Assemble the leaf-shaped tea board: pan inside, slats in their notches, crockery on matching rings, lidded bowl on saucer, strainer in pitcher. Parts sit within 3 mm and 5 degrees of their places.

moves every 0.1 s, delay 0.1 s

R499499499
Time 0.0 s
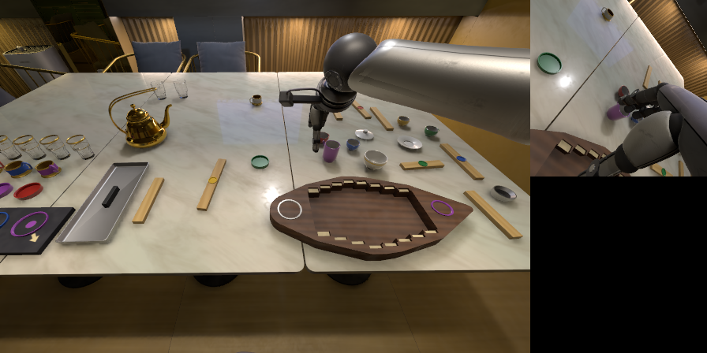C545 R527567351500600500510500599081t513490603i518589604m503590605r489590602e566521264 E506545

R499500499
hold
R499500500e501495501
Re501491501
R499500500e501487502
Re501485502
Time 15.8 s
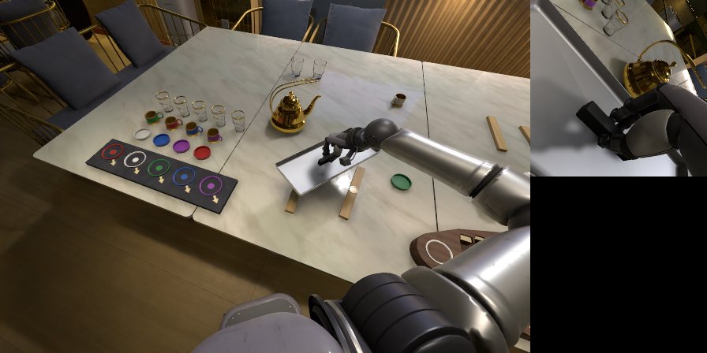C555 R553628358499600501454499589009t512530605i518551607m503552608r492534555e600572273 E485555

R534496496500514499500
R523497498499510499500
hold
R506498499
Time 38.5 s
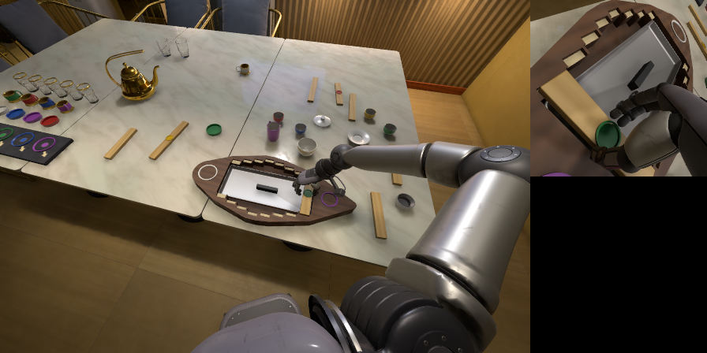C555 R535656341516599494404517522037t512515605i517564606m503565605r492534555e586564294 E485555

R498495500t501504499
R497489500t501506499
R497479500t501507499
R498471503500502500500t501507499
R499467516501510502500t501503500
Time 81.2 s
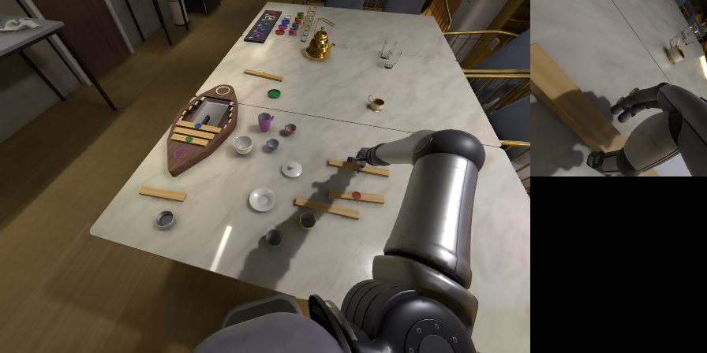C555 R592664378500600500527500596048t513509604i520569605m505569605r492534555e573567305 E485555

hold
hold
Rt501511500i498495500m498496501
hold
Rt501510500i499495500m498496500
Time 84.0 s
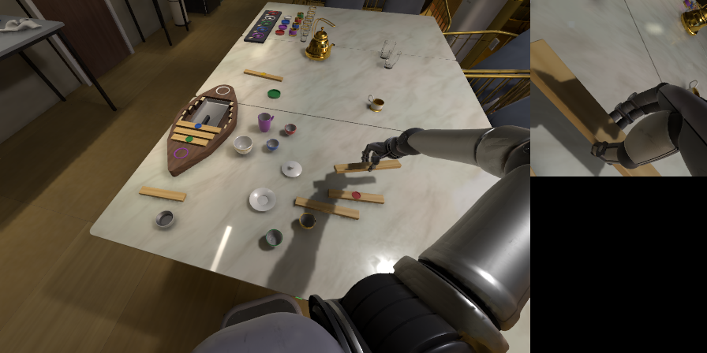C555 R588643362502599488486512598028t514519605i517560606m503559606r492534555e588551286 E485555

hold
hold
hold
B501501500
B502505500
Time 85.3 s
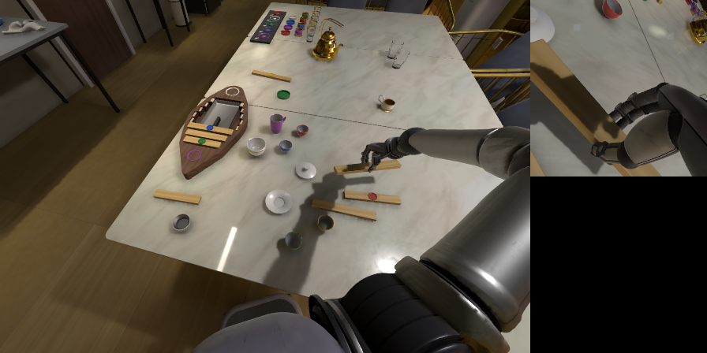C555 R588643362502599487485513598028t514519605i517560606m503559606r492534555e588551286 E485555

B520548496
B522551495
B523554495
B525558494
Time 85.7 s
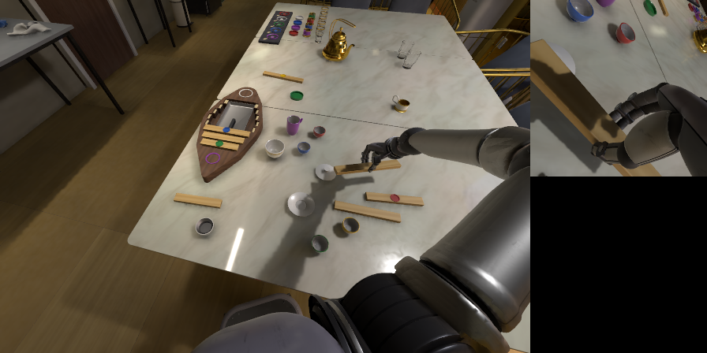C555 R588643362502599487485513598028t514519605i517560606m503559606r492534555e588551286 E485555

B526561494
B527563494
B527564494
B528565494
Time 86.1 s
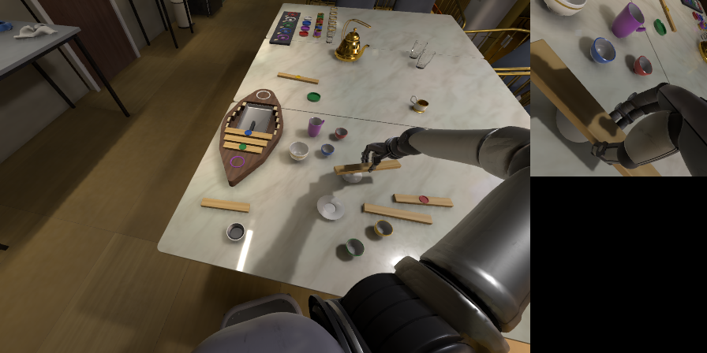C555 R588643361502599487485513598028t514519605i517560606m503559606r492534555e588551286 E485555

B529567494
B529568493
B529568493
B529568493
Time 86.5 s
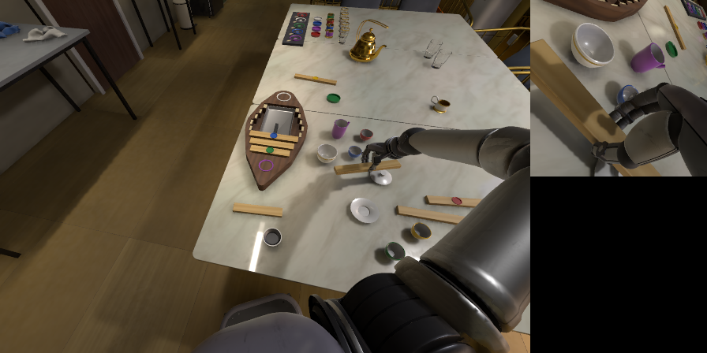C555 R588643361502599487485513598028t514519605i517560606m503559606r492534555e588551286 E485555

B529567494
B528566494
B528565494
B527563494
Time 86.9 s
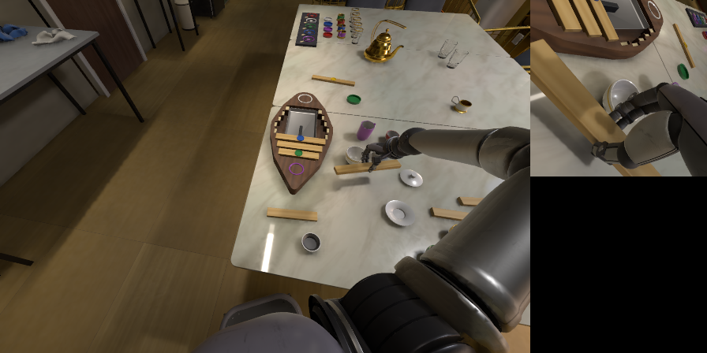C555 R588643361502599487485513598028t514519605i517560606m503559606r492534555e589551286 E485555

B526561494
B525558494
B524555494
B522552495
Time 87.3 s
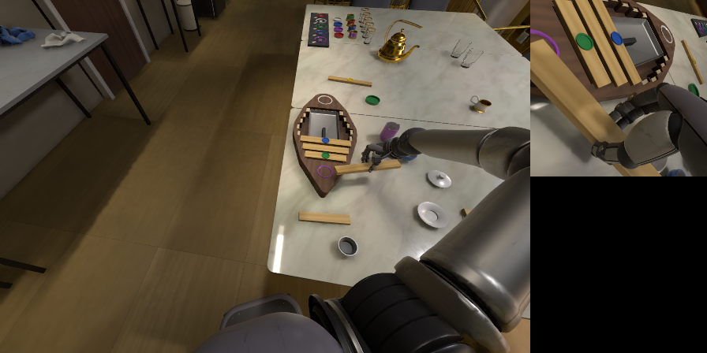C555 R588643362502599487485513598028t514519605i517560606m503559606r492534555e589551286 E485555

B521549496
B519545496
B517541496
B515536496
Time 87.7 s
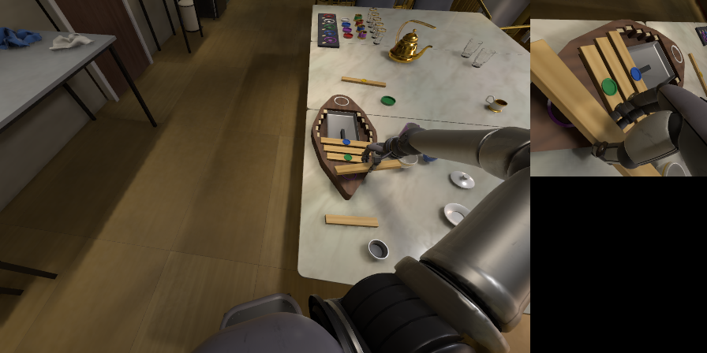C555 R588643361502599487485513598028t514519605i517560606m503559606r492534555e589551286 E485555

B514532497
B512527497
B509522498
B507517499
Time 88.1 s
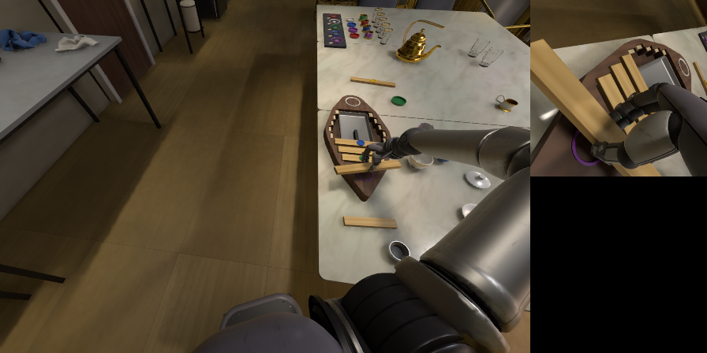C555 R588643361502599487485513598028t514519605i517560606m503559606r492534555e589551286 E485555

B505511499
B503506499
B503502499
B509502495
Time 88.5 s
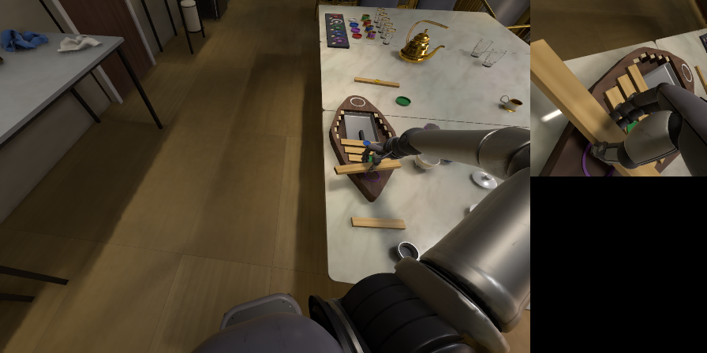C555 R589643361502599487485513598028t514519605i517560606m503559606r492534555e589551286 E485555

B519503490
B531504485
B541506480
B549507475
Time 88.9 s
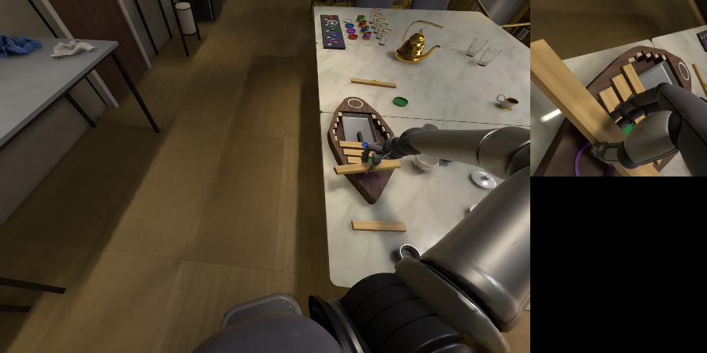C555 R588643362502599488485513598028t514519605i517560606m503559606r492534555e588551287 E485555

B556508472
B561508469
B564508467
B566508467
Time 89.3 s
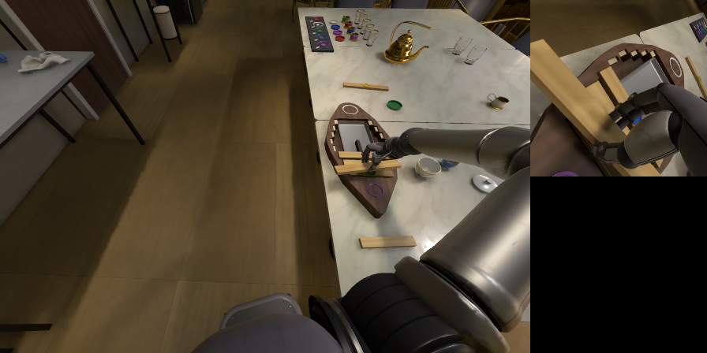C555 R588643362502599487485513598028t514519605i517560606m503559606r492534555e588551286 E485555

B565509468
B563508469
B558507470
B552507473
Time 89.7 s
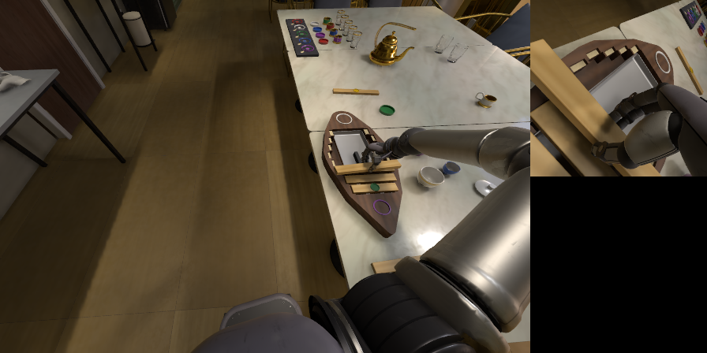C555 R588643361502599487485513598028t514519605i517560606m503559606r492534555e589551285 E485555

B544507477
B535505482
B525503488
B515502493
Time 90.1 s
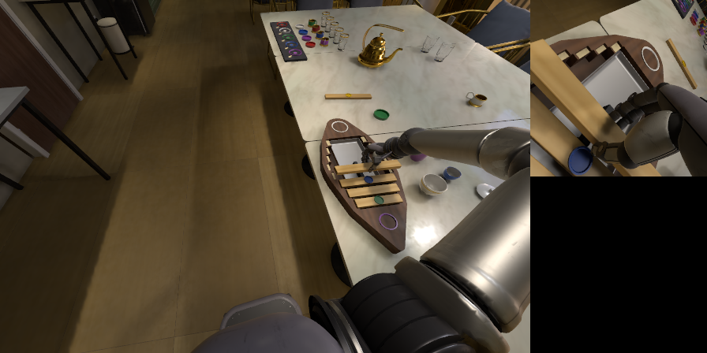C555 R588643361502599487485513598028t514519605i517560606m503559606r492534555e589551285 E485555

hold
hold
hold
hold
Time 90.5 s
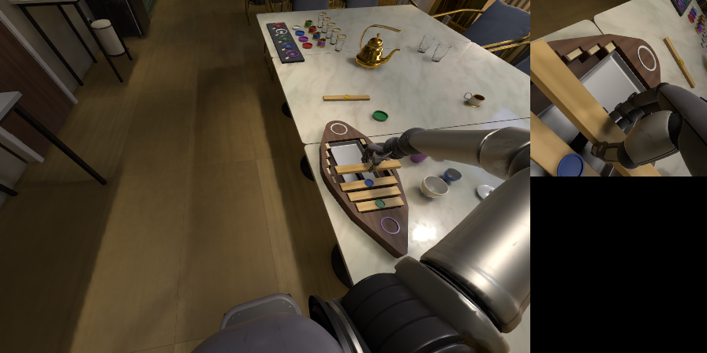C555 R588643361502599487485513598028t514519605i517560606m503559606r492534555e589551285 E485555

hold
hold
hold
hold
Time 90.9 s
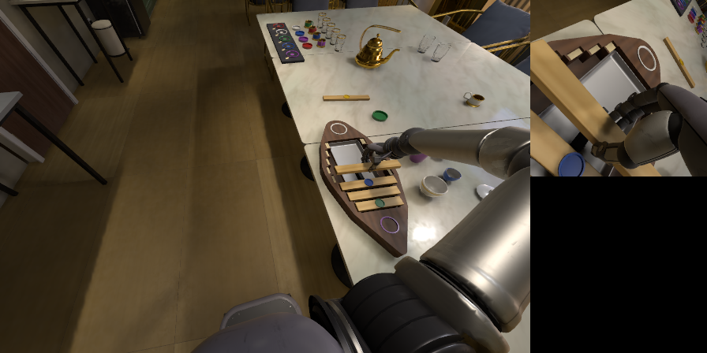C555 R588643361502599487485513598028t514519605i517560606m503559606r492534555e589551286 E485555

R501510502499499500500
R503521504498498499500
R504528504
R504528503499498499500
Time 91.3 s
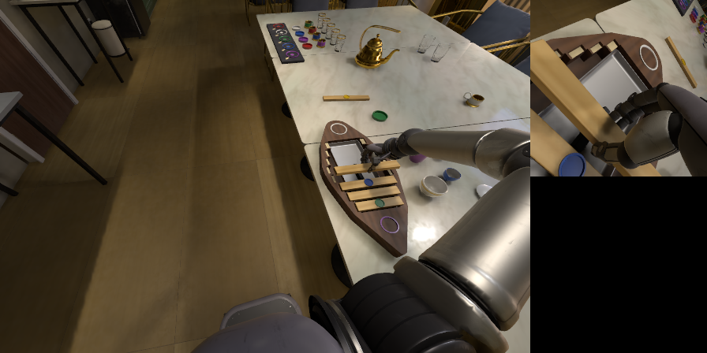C555 R588646362502599486484514598028t514519605i517560606m503559606r492534555e589553287 E485555

R502519501
hold
R499503499
hold
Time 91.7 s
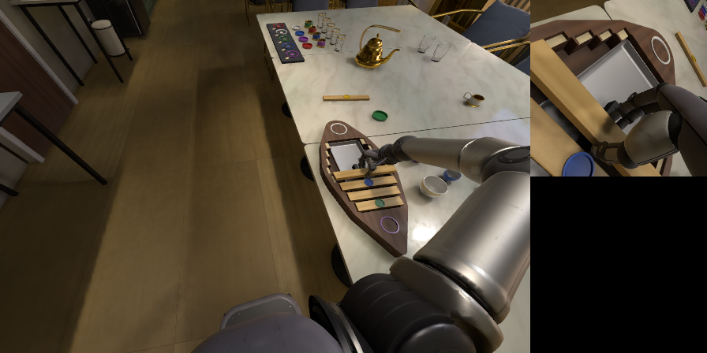C555 R590653363503599485482515597028t514519605i517560606m503559606r492534555e588559289 E485555

hold
hold
R499501500
R499503500
R499505500
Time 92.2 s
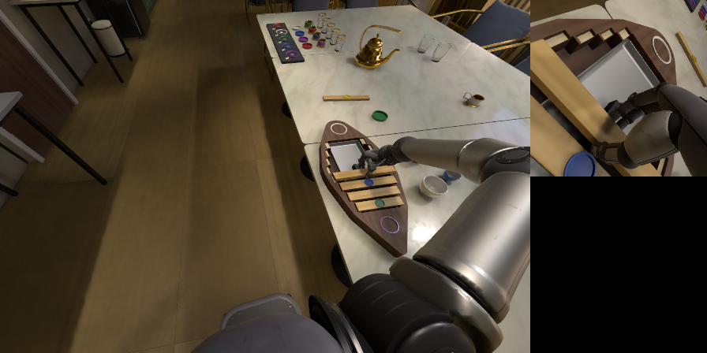C555 R589654363503599485482515597028t514519605i517560606m503559606r492534555e588560290 E485555

R499506500
hold
hold
R499500500500500501500
